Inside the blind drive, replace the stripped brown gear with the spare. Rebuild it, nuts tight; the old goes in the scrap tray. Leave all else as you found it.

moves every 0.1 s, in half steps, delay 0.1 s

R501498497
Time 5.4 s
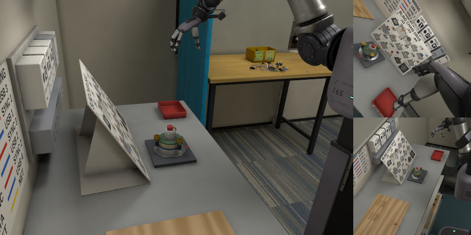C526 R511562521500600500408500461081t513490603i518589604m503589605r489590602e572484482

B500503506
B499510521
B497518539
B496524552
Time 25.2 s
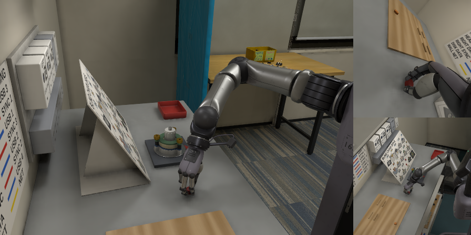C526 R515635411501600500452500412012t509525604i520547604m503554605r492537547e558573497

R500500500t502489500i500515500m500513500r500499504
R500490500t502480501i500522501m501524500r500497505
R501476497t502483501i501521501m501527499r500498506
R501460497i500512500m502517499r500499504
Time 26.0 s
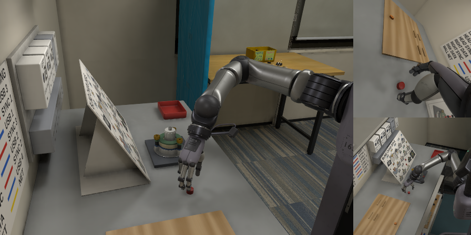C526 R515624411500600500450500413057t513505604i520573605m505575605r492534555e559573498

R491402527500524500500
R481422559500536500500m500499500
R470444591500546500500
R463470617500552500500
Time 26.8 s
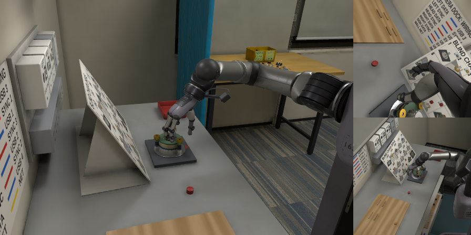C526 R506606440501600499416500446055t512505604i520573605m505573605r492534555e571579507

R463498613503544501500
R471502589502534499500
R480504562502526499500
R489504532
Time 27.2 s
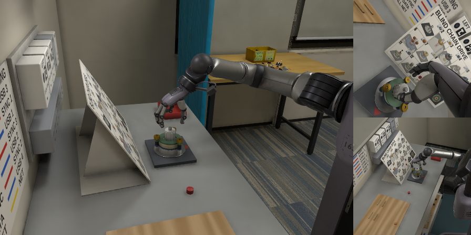C526 R500607459501600500405501468055t512505604i520573605m505573605r492534555e578583511

hold
R499500503501502502500
hold
hold
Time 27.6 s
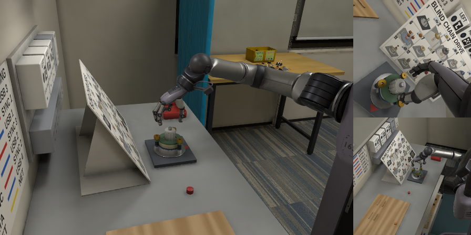C526 R499607462500600500404500473055t512505604i520573605m505573605r492534555e579583511

R501516497
R502534499
R502544499
R502544499
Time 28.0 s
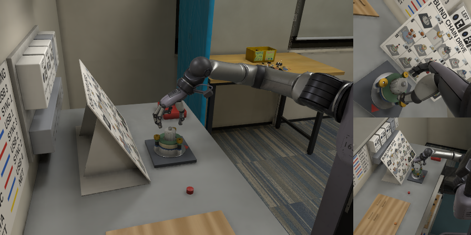C526 R499611462500600500404500473055t512505604i520573605m505573605r492534555e580583511

R502536499
R502530499
R502516499
R501508497
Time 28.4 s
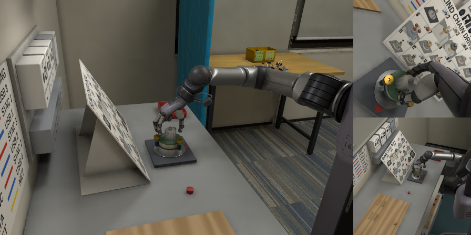C526 R499617462500600500404500473055t512505604i520573605m505573605r492534555e581584512

hold
hold
Rt500505500i501496500m500496500
Rt500506500i501495500m500495500
Rt500506500m500495500
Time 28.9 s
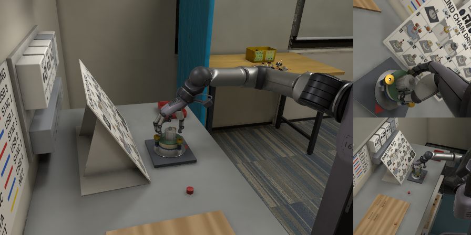C526 R499617462499600500404499473052t513507604i520573605m505571605r492534555e582584512

Rt500505500i500495500m500495500
Rt500504500i500495500m500495500
Rt500504500i500495500m500495500
Rt500504500i500495500m500495500
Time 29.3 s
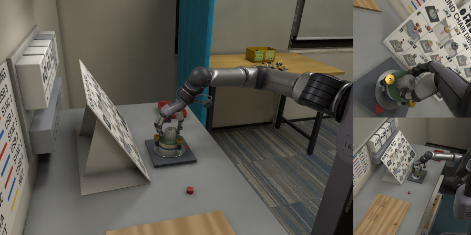C526 R499618462500600500404500473041t513513604i520568605m505565605r492534555e582584512

Ri500495500m500495500
Rt500503500i500495500m500495500
Rt500499500i500495500m500500499
Ri500495500
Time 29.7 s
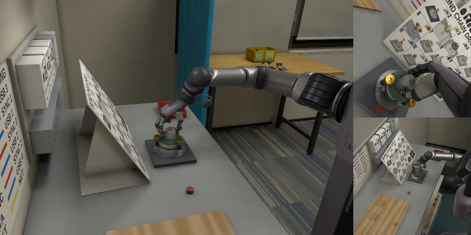C526 R499618462500600500404500473034t513515604i520563605m505561606r492534555e581584512

Ri500495500m500501500
Rt500501500i500499500
Rt500506500i500498500m500497500r500500499
R502498499t500507499i499498499r500500497
Rt500505499
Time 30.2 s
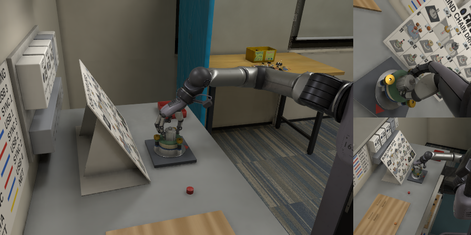C526 R499618462500600500404500473034t513515604i520560606m505561605r492534555e581584512

Rt500506499i499496499
R501492497t501507499m500497499r500500498
R501484497r500500498
R501474497t501508499i500494499m500496499r500500498
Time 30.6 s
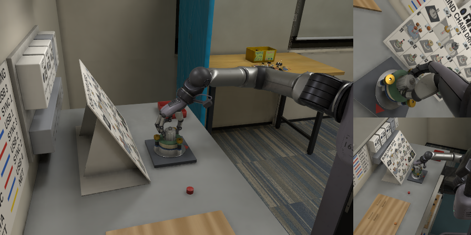C526 R499618462500600500404500473032t513516604i520560605m505561605r492534552e581584512

R502466499r500500498
R500456500t500509499m500496499r500500498
R502446499m500496499r500501498
R501446497r500501498
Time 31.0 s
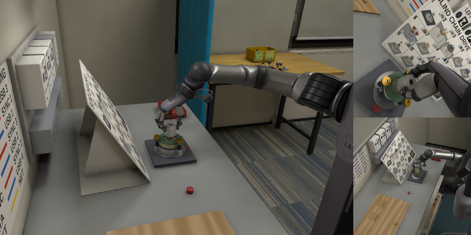C526 R499612462500600500404500473032t513516604i520560605m505560605r492534550e581584512

R501450497t501510498
R501466497r500501499
hold
Rm500495499r500501499
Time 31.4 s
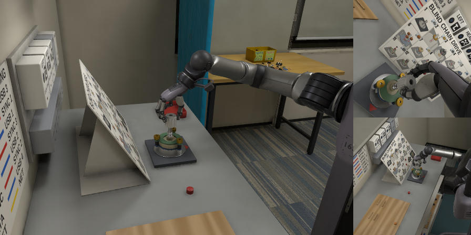C526 R499604462500600500404500473031t512516604i520560605m505560605r492535548e579583511

hold
Rt501511499i499494499
R498500501t501511498
R495496516500504500500
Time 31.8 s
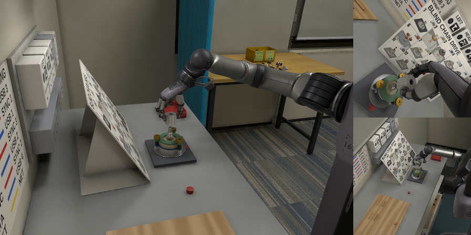C526 R499603462500600500404500473031t512516604i520560605m505560605r492536547e579583511

R487494536500506500500m500495498
R477494565500510500500
R468496588500512500500
R462500607501516502500
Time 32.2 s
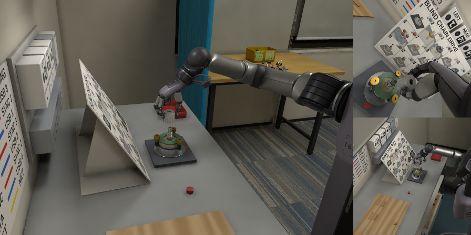C526 R497603467500600500403500476031t512516604i520559605m505560605r492536547e579583511

R460508612503518501500
R465528599503518501500
R475550578503516501500
R484572548501512502500
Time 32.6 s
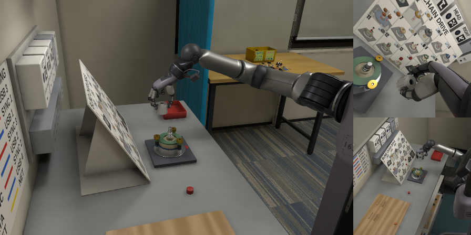C526 R490605486500600500401500485031t512516604i520559605m505560605r492536547e581584512

R493582526501510502500
R497586508500510500500
R498584501500508500500
R499570498500506500500
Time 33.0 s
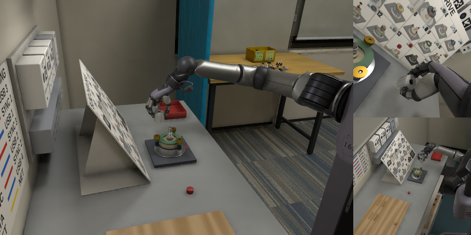C526 R488618493500600500400500492031t512516604i520559605m505560605r492536547e583585512

R502554499501504502500
R501538497
R501528497
R501516497
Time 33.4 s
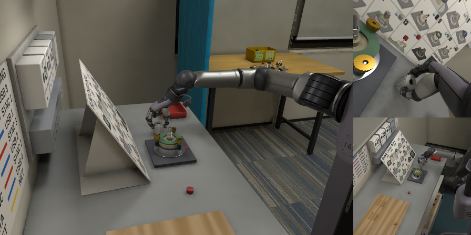C526 R488629493500600501400500495031t512516604i520559605m505560605r492536547e584586513

Rt502511498
hold
hold
Rt501506499i500497499m500497499
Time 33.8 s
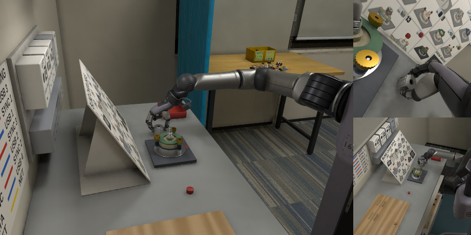C526 R488631493499600501400499495031t513516604i520559605m505560605r492536547e584586513

Rt499500500i500499500m500500501
Rt499499500i500502500m500502500
Rt500497500i500503500m500503500
Rt500497500i500504500m500504500
Rt500493500i500509500m500508500r500499502
R501490497t500492500i500510500m500510500r500498505
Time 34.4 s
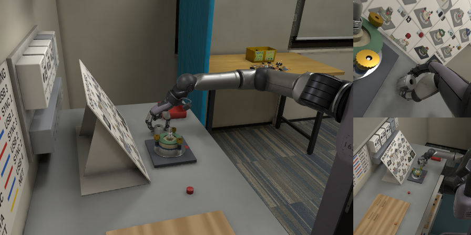C526 R488631493499600501400499495037t512513604i520563605m506563605r492536547e584586513

R502478499r500498506
R502466499r500499505
R502458499r500500504
R499456498
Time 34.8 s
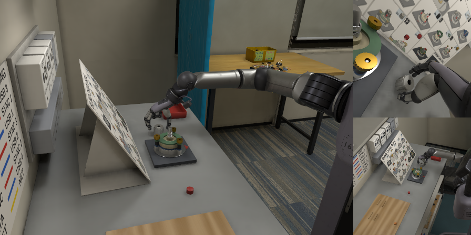C526 R488628493499600501400499495054t512506604i520572605m506573605r492534553e584586513

R499458498r500500502
R499472498
R501484497
hold
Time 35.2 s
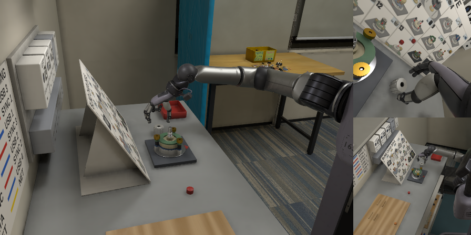C526 R488622493499600501400499495055t512505604i520572605m506573605r492534555e584585513

hold
hold
R501476497500496500500t500505500i500496500m500496500
R502454495500490500500t500512500i500488500m500488500
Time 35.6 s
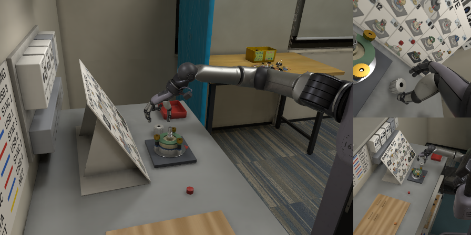C526 R488621493499600501400499495055t512505604i520572605m506573605r492534555e584585513

R508428476500480500500t500504500i500495500m500494500
R518420452499470498500t500505500i499498500r500500499
R531436415499458498500i500496500m500497500r500499500
R541460387499450498500t500504500i500495500m500495500r500499500
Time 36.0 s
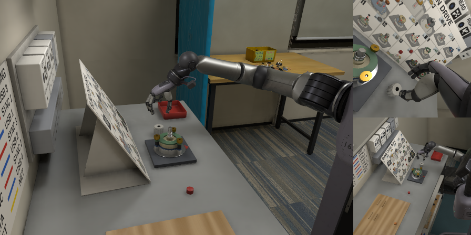C526 R490610488500600500402500483040t512513604i520566605m506566605r492534555e582584512

R545482376500448500500t500504500r500500501
R543494382500452500500m500499500r500501500
R534506409499462498500t501507499i499496499m500497499r500501499
R522514437499472498500t500501500i500499500m500499500r500500499
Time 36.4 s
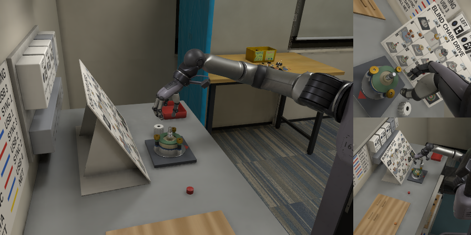C526 R497606468499600501411500455031t512517604i520561605m506561605r492534555e581584512

R512514467499484498500i500501500r500499500
Rm500501500r500500501
Rt500499500i500501500m500501500
hold
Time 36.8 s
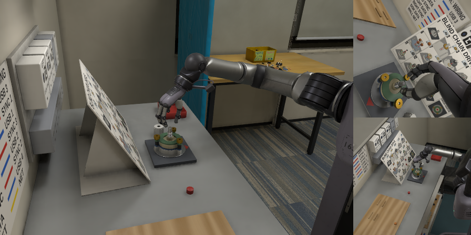C526 R499608462500600500416500446030t513518604i520561605m506560605r492534556e580583511

hold
R499514498
R499528498500498500500
R501536497
R502532499
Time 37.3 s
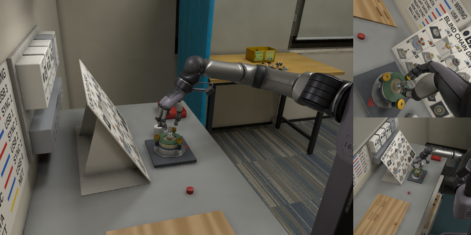C526 R499611462500600500416500446030t513518604i520561605m506561605r492534556e580583512

R502528499
R502522499
R501514497
R501506497
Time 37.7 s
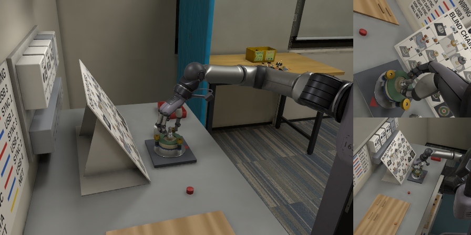C526 R499616462500600500416500446030t513518604i520561605m506561605r492534556e581584512

hold
hold
Rt500504500i500496500m500496500
Rt500505500i500495500m500495500
Ri500495500
